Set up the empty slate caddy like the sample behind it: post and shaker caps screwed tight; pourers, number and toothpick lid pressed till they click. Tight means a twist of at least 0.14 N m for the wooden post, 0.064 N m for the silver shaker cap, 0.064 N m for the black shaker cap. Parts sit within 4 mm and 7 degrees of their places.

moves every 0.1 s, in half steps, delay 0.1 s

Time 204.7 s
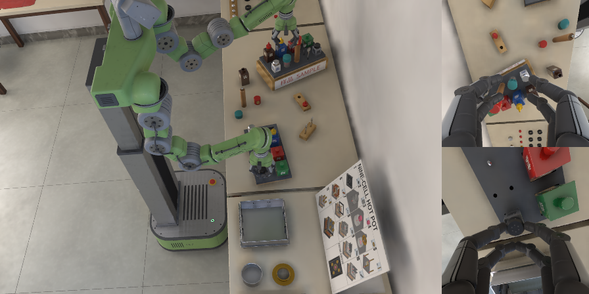C554 R503880485500600500598500479026t518479646i518521646m482506641r482494641e430843485 L537822621500600500400500508046t518531647i518469647m482469647r482531647e466784600

R498498498t500499500i500501500m500501500r500498500 L485500485500518500500t500502500
R498490500t500498500i500502500m500502500r500498500 L467524470500540500500
R500480500t500498500i500502500m500502500r500498500 L452548456500562500500i500499500
R506472500500498498500t501493500i500506500m500514503r500487503 L446560445500572500500
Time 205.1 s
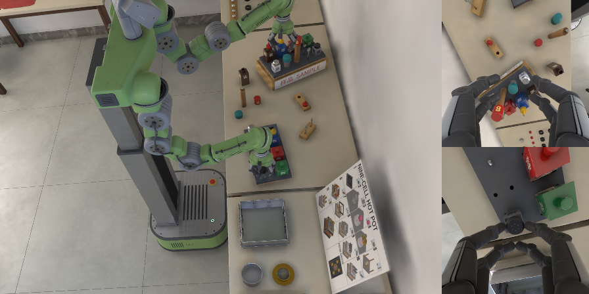C554 R503879485500600500598500480031t518476646i518524647m482508642r482492642e430843485 L532826617500600500404500530052t518534647i518466647m482466647r482534647e463787598

R516468501500490500500i500504500m500516504r500484504 L445566441500574500500
R538462504500474500500t501497500m500516504r500485504 L447568441500576502500
R562456507500460500500t500501500r500491502 L449568442500576502500
R576450508500452500500m500506501r500495501 L449570442500576502500
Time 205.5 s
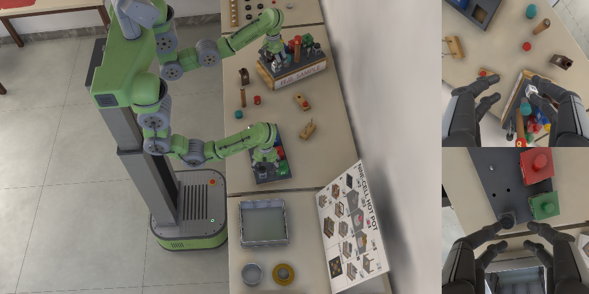C554 R511870486500600500600500497041t519471646i518528647m482525646r482475646e440836485 L520841603501600500440500580053t518534647i518466647m482466647r482534647e448805590

R576448508500450500500t500501500 L447570441500576502500
R566454507500454498500 L447568443498576502500e443550477
R556462507502460498500r500499500 L444566447498574502500e439540481
R540470504500470498500 L440566449500574500500e437538483
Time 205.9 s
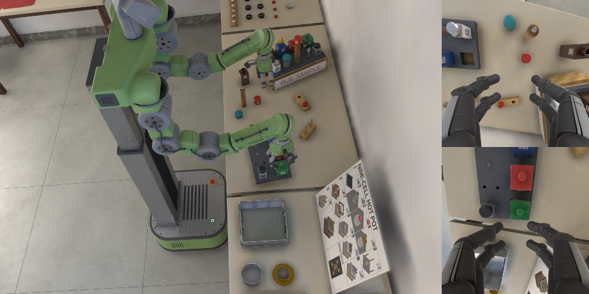C554 R525862487500600500596501528040t518472646i518528647m482527646r482473646e451827485 L510855593500600500485500599053t518534647i518466647m482466647r482534647e439815586

R528476503500480498500 L438568453500576500500e435538487
R514486501500490498500r500499500 L436568457500576502500
L434568461498576502500
L429566467498576500500
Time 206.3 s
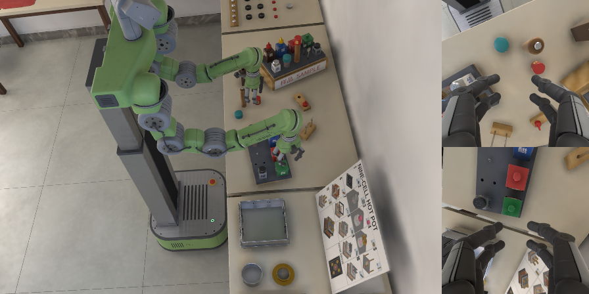C554 R531858487500600500592500540040t519472646i518528647m482528646r482472646e458822486 L495871582500600500546500589053t518534647i518466647m482466647r482534647e420827583

L427566473500574500500
L433558481500564500500
L445548487500552502500
L464532492500532502500
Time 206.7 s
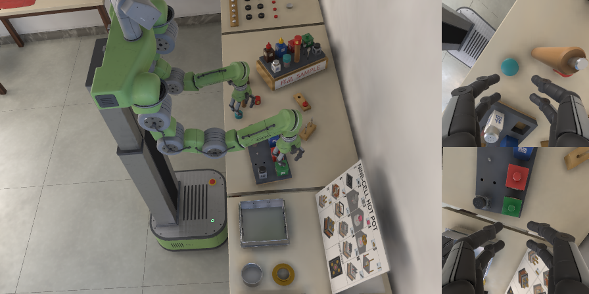C554 R530858487500600500592500540040t519472646i518528647m482528646r482472646e458823486 L483883578500600500579499561053t518534647i518466647m482466647r482534647e408833583

L482518497498514500500
L496512500498504500500
L498512500
L498508500
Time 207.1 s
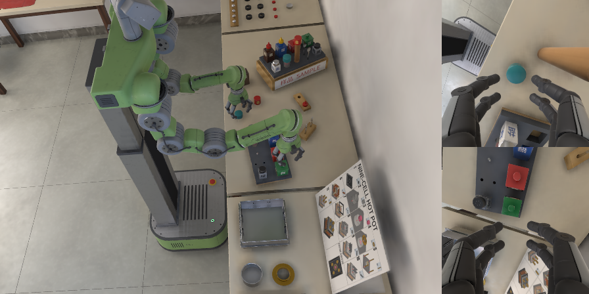C554 R531858487500600500592500540040t519472646i518528647m482528646r482472646e458823486 L479887577500600500585500552053t518534647i518466647m482466647r482534647e403836584

L498504500
L498502500
hold
hold
